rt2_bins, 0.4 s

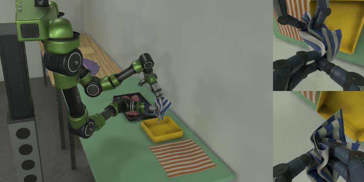R 629 -13 165, 91 -9 -40, -21 74 -64, 0, tips 0 -7 142, 12 9 144, -12 8 145. L 655 52 237, 32 -42 -85, 7 90 -42, 0, tips 0 4 143, 12 -8 145, -12 -7 146. Base. Camera -41 -1378 1014, 33 84 -43, 94 -35 3

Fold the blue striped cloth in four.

0 137 121 136 88 148 122 255 128 128 128 128 128 128 128 128 128 133 131 124 111 132 121 255 128 128 128 128 128 128 128 128 128 128 128 128
